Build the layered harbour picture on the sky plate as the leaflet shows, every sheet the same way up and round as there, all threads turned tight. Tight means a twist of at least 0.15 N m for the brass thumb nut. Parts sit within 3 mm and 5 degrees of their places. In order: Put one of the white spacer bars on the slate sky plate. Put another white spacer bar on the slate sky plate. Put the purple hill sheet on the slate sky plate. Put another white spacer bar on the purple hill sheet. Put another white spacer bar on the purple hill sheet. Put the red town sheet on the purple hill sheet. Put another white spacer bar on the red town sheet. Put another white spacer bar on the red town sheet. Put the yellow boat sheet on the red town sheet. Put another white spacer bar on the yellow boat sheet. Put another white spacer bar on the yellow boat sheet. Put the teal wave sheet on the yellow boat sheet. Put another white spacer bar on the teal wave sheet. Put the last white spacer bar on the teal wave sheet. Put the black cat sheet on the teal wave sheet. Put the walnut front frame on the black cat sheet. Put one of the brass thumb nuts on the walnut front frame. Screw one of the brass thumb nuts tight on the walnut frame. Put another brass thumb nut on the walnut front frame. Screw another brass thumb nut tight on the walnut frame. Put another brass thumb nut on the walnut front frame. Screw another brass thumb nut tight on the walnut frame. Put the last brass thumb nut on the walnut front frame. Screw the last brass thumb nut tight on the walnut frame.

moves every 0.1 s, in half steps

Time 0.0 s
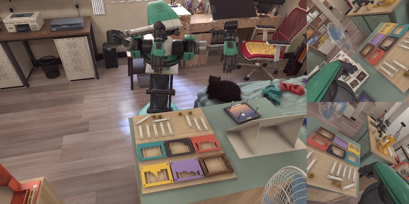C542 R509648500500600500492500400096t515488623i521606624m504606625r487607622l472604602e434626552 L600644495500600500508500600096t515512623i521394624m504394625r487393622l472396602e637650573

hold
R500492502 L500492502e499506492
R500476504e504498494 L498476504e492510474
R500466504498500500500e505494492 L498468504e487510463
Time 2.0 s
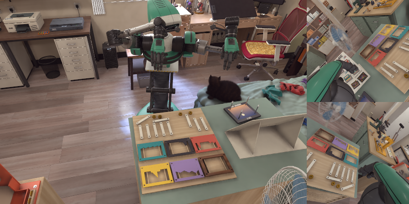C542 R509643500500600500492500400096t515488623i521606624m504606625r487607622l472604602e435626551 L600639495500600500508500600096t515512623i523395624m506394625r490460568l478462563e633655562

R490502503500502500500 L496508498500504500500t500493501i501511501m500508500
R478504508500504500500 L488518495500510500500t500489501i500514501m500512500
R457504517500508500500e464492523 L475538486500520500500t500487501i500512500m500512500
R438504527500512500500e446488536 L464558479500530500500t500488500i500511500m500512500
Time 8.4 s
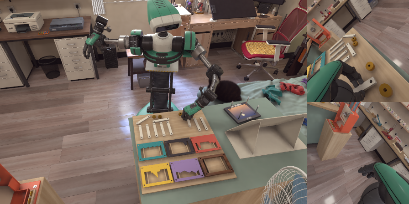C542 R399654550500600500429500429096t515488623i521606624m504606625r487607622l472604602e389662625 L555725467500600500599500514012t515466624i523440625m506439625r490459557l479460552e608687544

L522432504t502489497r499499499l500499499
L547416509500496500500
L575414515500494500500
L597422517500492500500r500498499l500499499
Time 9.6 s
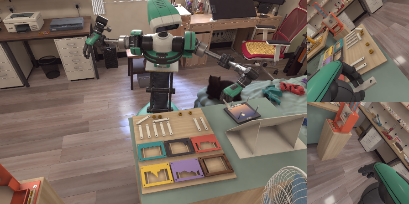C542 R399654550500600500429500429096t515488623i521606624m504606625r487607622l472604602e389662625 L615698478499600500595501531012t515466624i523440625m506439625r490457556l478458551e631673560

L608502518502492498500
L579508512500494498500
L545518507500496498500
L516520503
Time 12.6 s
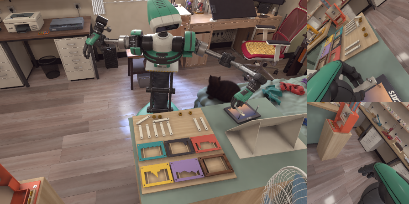C542 R399654550500600500429500429096t515488623i521606624m504606625r487607622l472604602e389662625 L633713481500600499592500539012t515466624i523440625m506439625r490457556l478458551e634674566

L500538500
L500540500
L500540500
L500538500
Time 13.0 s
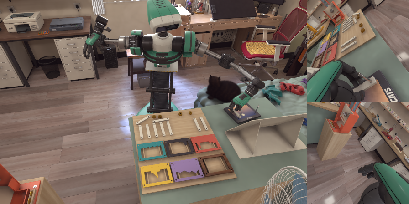C542 R399654550500600500429500429096t515488623i521606624m504606625r487607622l472604602e389662625 L633721481500600499592500539012t515466624i523440625m506439625r490457556l478458551e634676567

L500526500
L500516500
L500506500
hold
hold
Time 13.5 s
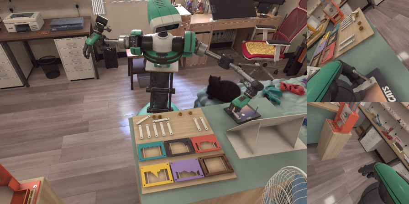C542 R399654550500600500429500429096t515488623i521606624m504606625r487607622l472604602e389662625 L633724481501600499592500539012t515466624i524440625m506439625r490457556l478458551e633678567

Lt501492498i500504499m500504498
Lt500497500i500501500m500501500
Lt500501500i500499500m500499500
Lt500501500m500499500
Lt500502500i500498500m500498500
Lt500503500i500498500m500497500
Lt500505500i500496500m500496500
Lt500505500m500498500
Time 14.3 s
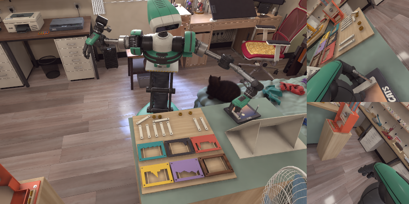C542 R399654550500600500429500429096t515488623i521606624m504606625r487607622l472604602e389662625 L633724481501600499592500539018t515469624i524436625m507435625r490457556l478458551e633678567

Lt500505500
Lt500504500
Lt500504500
hold
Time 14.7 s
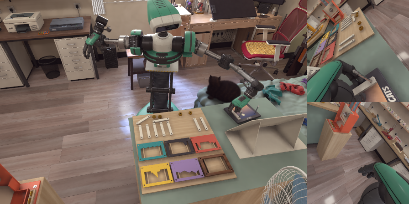C542 R399654550500600500429500429096t515488623i521606624m504606625r487607622l472604602e389662625 L633724481501600499592500539023t515473624i524434625m507435625r490457556l478458551e633678567

L500496500
L500488500
L500474500t500499501r500501502l500501501
L500452502t500498500r500502504l500502504
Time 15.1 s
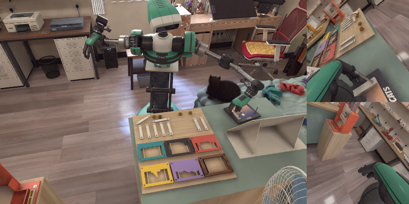C542 R399654550500600500429500429096t515488623i521606624m504606625r487607622l472604602e389662625 L633722481501600498592500539025t515475624i524434625m507435625r490457556l478458551e633677567

L500430502m500499500r500503505l501502506
L498408502r500501506l500500504
L488398503l501500502
L458416507502502500500r500499503l500500502e506476502
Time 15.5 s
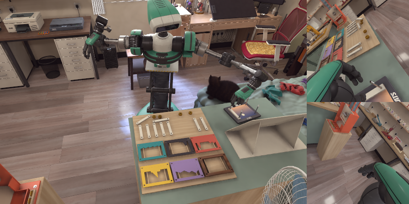C542 R399654550500600500429500429096t515488623i521606624m504606625r487607622l472604602e389662625 L632704482500600498592500539024t515473624i524434625m507434625r490459563l478460556e634672566

L427448513504506502500r500500502
L409500517502508502500r500500502l500500502
R500498500 L411542516502506502500
L423562516502504502500r500501501
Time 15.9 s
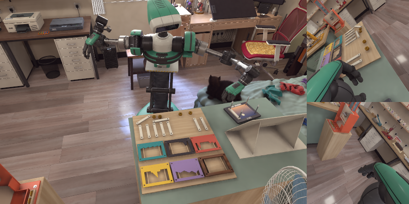C542 R398654550500600500429500429096t515488623i521606624m504606625r487607622l472604602e389662625 L618700484500600500594500535024t515473624i524434625m507434625r490459565l478460558e636672570

L441558512500504502500r500501501l501500501
L460544507
L476528504
Ll500501501
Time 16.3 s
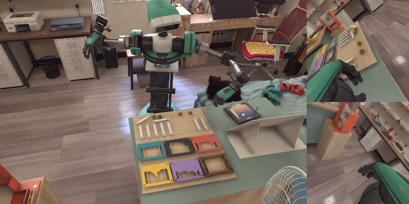C542 R399654550500600500429500429096t515488623i521606624m504606625r487607622l472604602e389662625 L606711486500600500594500533024t515473624i524434625m507434625r490460566l479460559e637674572

L498504502
L500500500
hold
hold
hold
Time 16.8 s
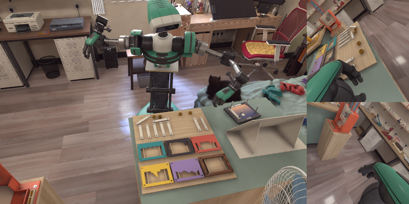C542 R399654550500600500429500429096t515488623i521606624m504606625r487607622l472604602e389662625 L606712486500600500594500533024t515473624i524434625m507434625r490460566l479461560e637674572

B501499500
B506494500
B512488500
B519481500
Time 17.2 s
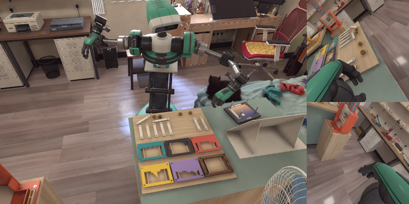C542 R397653548500600500429500429096t515488623i521606624m504606625r487607622l472604602e386662623 L604711485499600500594501533024t515473624i524434625m507434625r490460566l479461560e634674570

B525476500
B530470499
B534466499
B538461500
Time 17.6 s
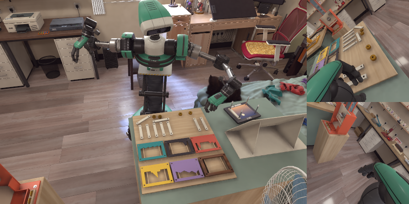C542 R381654535500600500429500429096t515488623i521606624m504606625r487607622l472604602e373662612 L588712471499600500594501533024t515473624i524434625m507434625r490460566l479461560e621674559

B541459500
B543457499
B544456499
B544456500
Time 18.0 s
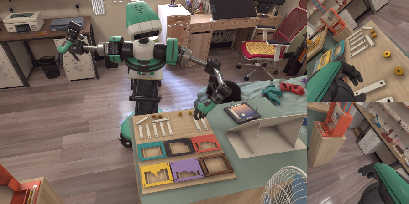C542 R361654519500600500429500430096t515488623i521606624m504606625r487607622l472604602e354662596 L568712455500600500594500533024t515473624i524434625m507434625r490460566l479461560e602674543

B542458500
B540461499
B537464499
B533468500
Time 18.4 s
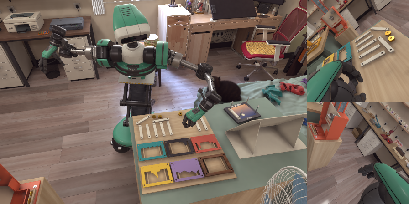C542 R344654504500600500429500430096t515488623i521606624m504606625r487607622l472604602e336662581 L551712440500600500595500533024t515473624i524434625m507434625r490460566l479461560e584674528

B527472500
B521478500
B515485500
B509492500
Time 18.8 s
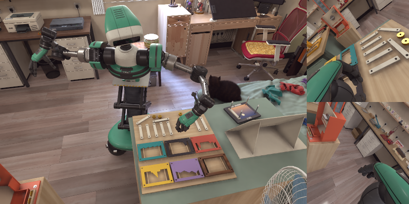C542 R334654497501600500429500430096t515488623i521606624m504606625r487607622l472604602e326662573 L541711433500600500595500533024t515473624i524434625m507434625r490460566l479461560e574674519

hold
hold
hold
hold
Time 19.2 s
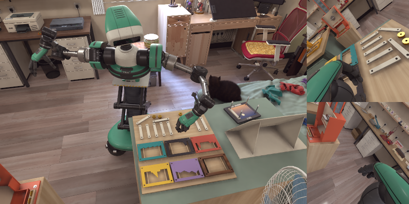C542 R335654497500600500429500430096t515488623i521606624m504606625r487607622l472604602e325662572 L542712433499600500595501533024t515473624i524434625m507434625r490460566l479461560e573674518

hold
hold
hold
hold
